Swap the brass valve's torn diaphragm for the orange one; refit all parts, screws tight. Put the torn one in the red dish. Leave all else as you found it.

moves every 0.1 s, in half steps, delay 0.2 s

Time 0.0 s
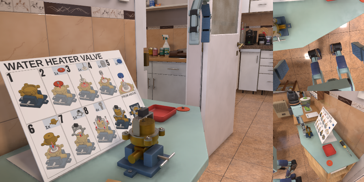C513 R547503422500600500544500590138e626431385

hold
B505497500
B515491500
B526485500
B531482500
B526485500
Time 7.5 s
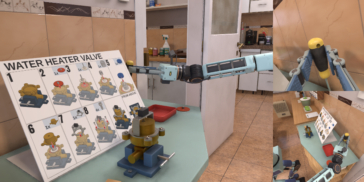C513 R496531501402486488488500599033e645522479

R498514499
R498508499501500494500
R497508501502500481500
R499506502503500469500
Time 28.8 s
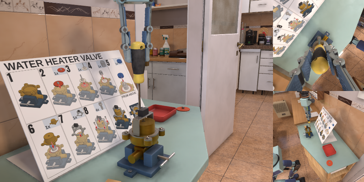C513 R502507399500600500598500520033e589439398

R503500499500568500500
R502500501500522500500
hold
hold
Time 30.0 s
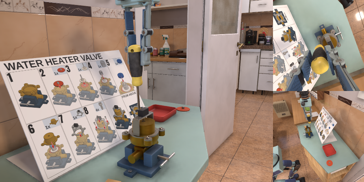C513 R503509399500600500577500436033e590439395

R496502500500388500500
R496502498500388500500
R496502498500388500500
R497502497500386500500
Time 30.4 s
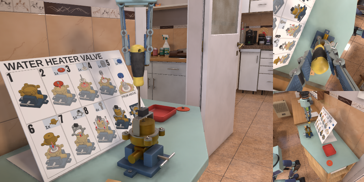C513 R502509399500600500598500517033e589439398

R497502497500386500500e498504519
R499502497500388500500
R499502497500386500500
R502502496500386500500
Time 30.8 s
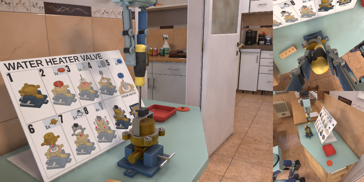C513 R501508398500600500551500586033e589440401

R502502496500388500500
R503502499500386500500
R503502499500386500500
R503502499500386500500
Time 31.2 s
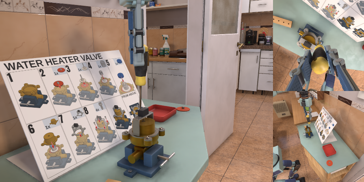C513 R502508397500600500467500595033e589440404

R504502500500386500500
R504502500500388500500
R504502502500388500500e503504523
R503502503500388500500
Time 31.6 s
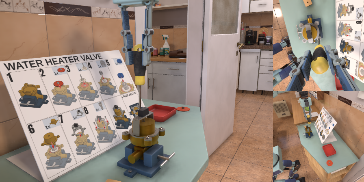C513 R502508397500600500406500535033e589441407

R503502503498388499500
R503500503500396500500
R502494501500436500500
R502486501500486500500
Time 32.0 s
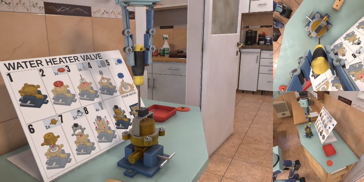C513 R503508397500600500413500451033e589442412

R498486499500546500500
R497494497500594500500
R495498496500616500500
R497498497502618501500
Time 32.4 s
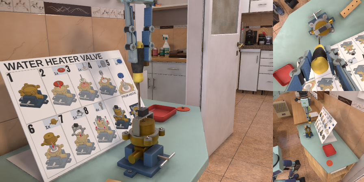C513 R503506398500600500420500441033e590442412

R496500498502616501500
R496500500500616500500
R495498502500616500500
R497498501500616500500
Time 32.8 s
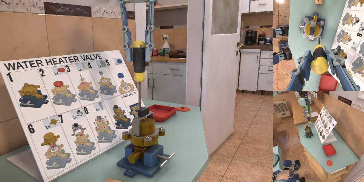C513 R503506397500600500403500525033e589440407

R497500501502618501500
R497500503502616501500
R496500505500616500500
R498498504499616502500
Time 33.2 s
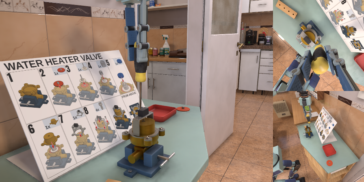C513 R502506397500600500459500591033e589440403

R500500504500616500500e502498495
R502500505500618500500
R500500504500618500500
R504498502502618501500
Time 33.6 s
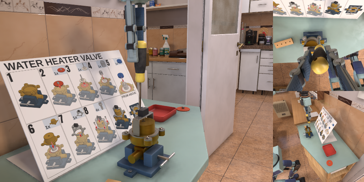C513 R501506398500600500546500589033e589440401

R504498502502618501500
R504500502500616500500
R504500502500616500500
R505500502500610500500
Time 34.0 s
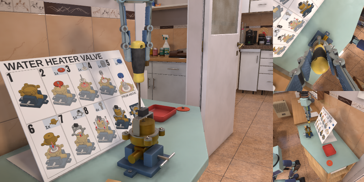C513 R502506399500600500598500519033e590439398

R504498500500566500500
R502498501500524500500
hold
R500500500
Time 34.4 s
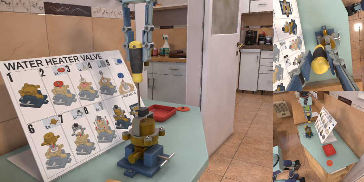C513 R503506399500600500586500449033e590438396

R500500500500506500500
R501504498500536500500
R501508498500562500500
R501512498500540500500
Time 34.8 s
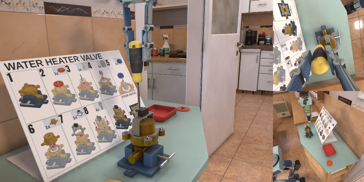C513 R503506399500600500584500445033e590438395

R500512500502498501500
R497508501500446500500
R497504501500406500500
R495504502500388500500
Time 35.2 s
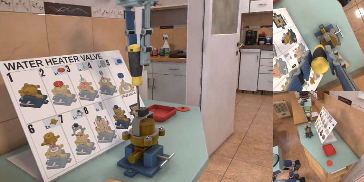C513 R503508399500600500568500427033e590438395

R496504500500384500500
R496504500500386500500
R496504498500386500500
R496504498500384500500e496506520
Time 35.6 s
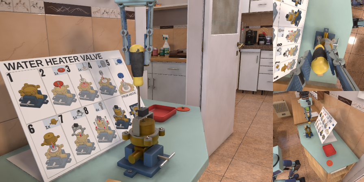C513 R502508399500600500600500496033e590439397

R496504498500384500500
R496504498500384500500
R497504497500384500500
R499504497500386500500
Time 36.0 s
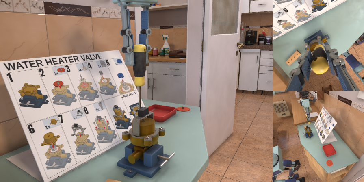C513 R502508398500600500568500573033e589440400

R501504498500386500500
R502504496500386500500
R502504496500386500500
R503504499500386500500
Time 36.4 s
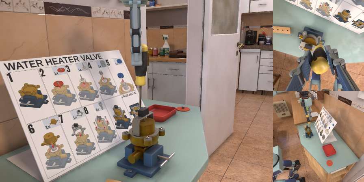C513 R502508397500600500488500599033e589440403

R503504499500384500500
R504504502500386500500
R504504502500384500500e502502525
R503504503500384500500
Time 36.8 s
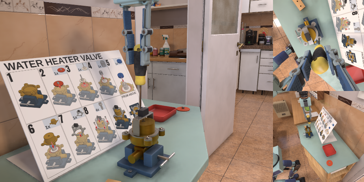C513 R502508397500600500417500555033e589440406

R503504503498384499500
R502504505498384499500
R503504503500392500500
R501496503500432500500
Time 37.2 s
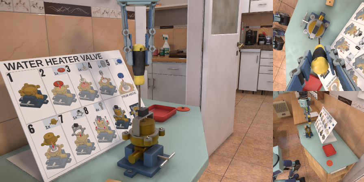C513 R503508397500600500404500472033e590441410

R499488502500484500500
R498488499500546500500
R498494495500594500500
R497498497500614500500
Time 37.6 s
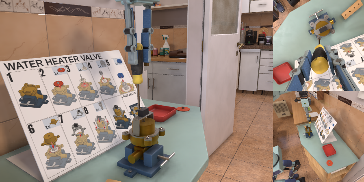C513 R503507398500600500428500430033e590442413

R496498498502618501500
R496498498502618501500
R496500498500616500500
R495500502500616500500
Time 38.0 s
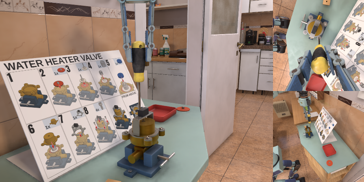C513 R503506397500600500400500503033e590441408

R495500502500616500500
R497500503502618501500
R497498503501620503500
R498498504499618502500
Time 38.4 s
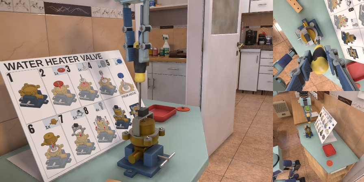C513 R502506397501600500439500579033e589440404

R498500504500616500500
R498500504500616500500
R501500503500618500500e501498494
R502500505500616500500
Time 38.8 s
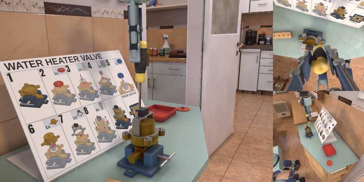C513 R501506398500600500524500597033e589440401

R502500505500618500500
R504498502502618501500
R505498502502618501500
R504500500500616500500
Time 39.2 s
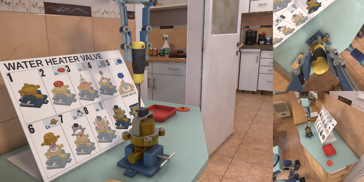C513 R501507399500600500591500542033e589439399

R504500502500610500500
R502500501500566500500
R503500499500524500500
R502500501
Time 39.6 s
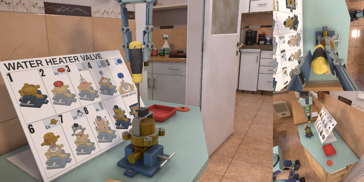C513 R502506399500600500590500457033e590439396

hold
R500498500500506500500
R502500501500538500500
R503504499499566502500
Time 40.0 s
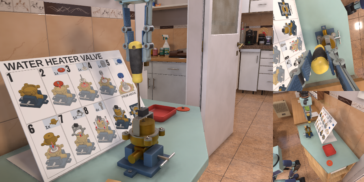C513 R503506399500600500585500448033e590439396

R501510498
R500512500502496501500
R497508501501446498500
R497504503500408500500
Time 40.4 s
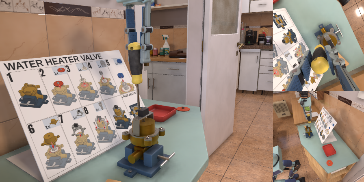C513 R503507399499600500565500424033e591438395

R497504503500392500500
R496504500502388501500
R495504498502388501500
R496504500500390500500
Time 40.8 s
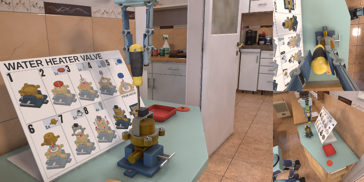C513 R502508399500600500596500473033e590439396

R496504498500390500500
R496504498500388500500e498504519
R497504497502386501500
R499504497500388500500
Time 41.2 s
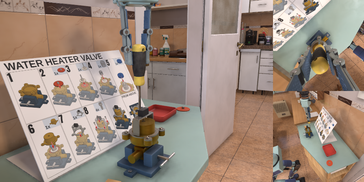C513 R502508399500600500584500554033e589439399

R499504497500388500500
R499504497500390500500
R501504498500388500500
R502504496500388500500
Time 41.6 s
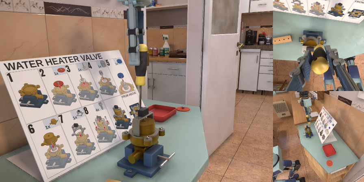C513 R502508398500600500514500599033e589440402

R503504499500388500500
R503504499500390500500
R503504499500388500500
R504504500500386500500e501504522
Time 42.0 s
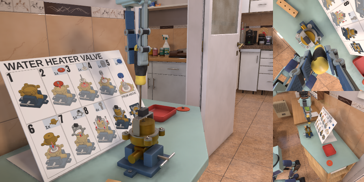C513 R502508397500600500435500576033e589440405

R504504502500390500500
R503504503500388500500
R503504503500388500500
R503504503500396500500
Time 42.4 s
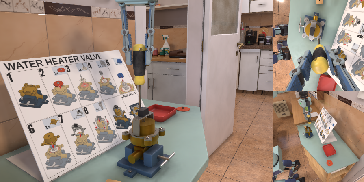C513 R503508397500600500400500502033e590441409

R501504503500436500500
R500504500500478500500
hold
hold
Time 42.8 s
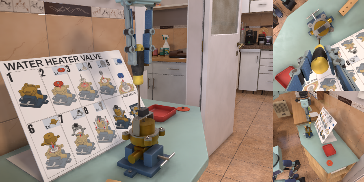C513 R504508398500600500422500437033e590441412

R500500500500492500500
R500498500500484500500
R499494502500482500500
R499492502500480500500
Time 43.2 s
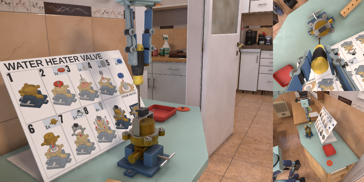C513 R504508398500600500425500434033e590441412

R500490500500482500500
R500490500500488500500
R496492498500506500500
R492496499500530500500
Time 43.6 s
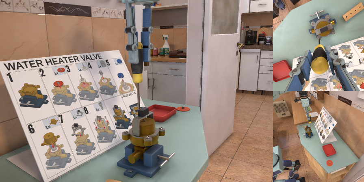C513 R503507398499600500435500424033e590442413

R488498497500568500500
R486498496500598500500
R484496493500610500500
R481498494500612500500
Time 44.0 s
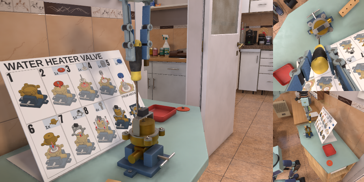C513 R502506398500600500418500442033e588442412

R479498493500614500500
R480498491502616501500
R481498489502614501500
R481500487499614502500
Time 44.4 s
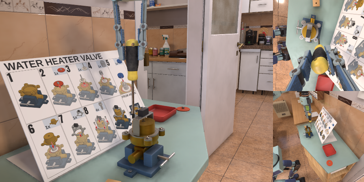C513 R498505396500600500403500524033e584443407

R483500488499614502500
R486500487500614500500e484506486
R489500484500614500500e487506485
R491500485500612500500e493504482
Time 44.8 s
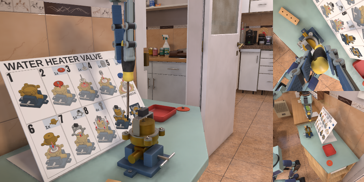C513 R494505394500600500456500590033e581444402

R496498485499614502500
R498500486499616502500
R501502487500614500500
R503500488500612500500
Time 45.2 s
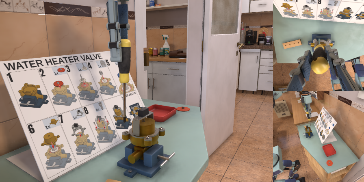C513 R492505390500600500541500591033e579445398

R505500489500612500500
R507502490500614500500
R507508490500614500500
R508510492500604500500
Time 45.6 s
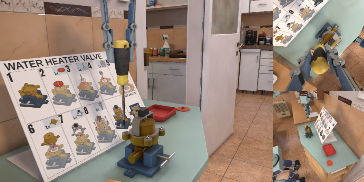C513 R492505388500600500596500527033e580444394

R506506496500564500500
hold
hold
R498500499500500500500
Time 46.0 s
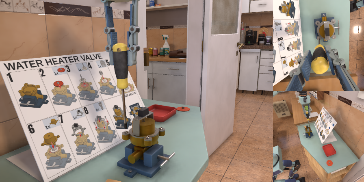C513 R494507386500600500590500457033e581443391

hold
R500500500500506500500
R503502499500538500500
R501504498500566500500
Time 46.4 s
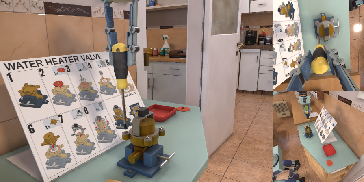C513 R494507386500600500590500456033e581443391

R501510498
R500514500500498500500
R499510502500446500500
R496506500500406500500
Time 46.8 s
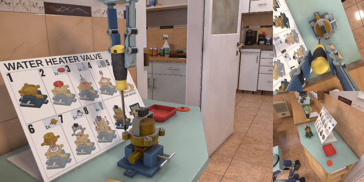C513 R494508386500600500572500431033e581443389

R496506500501388498500
R496506500501384498500
R496506500500384500500
R496506500500386500500e495504522
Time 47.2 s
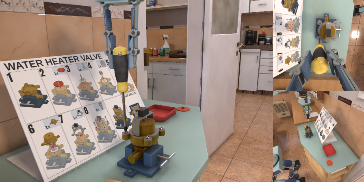C513 R493509386500600500598500482033e581443391

R496506498500384500500
R496506498500384500500
R497504497500386500500
R497504497500384500500
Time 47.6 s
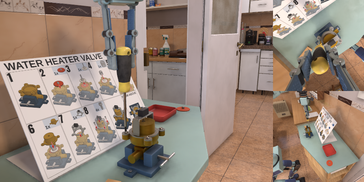C513 R493509385500600500576500564033e580444395

R499504497500386500500
R501504498500386500500
R501504498500384500500
R501504498500386500500
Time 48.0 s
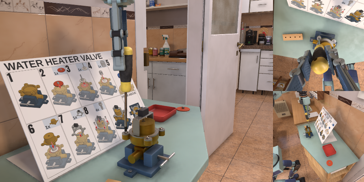C513 R493509384500600500501500600033e579445398

R502504501498384499500
R502506501498386499500
R504506502500386500500e501504527
R504506502499386502500
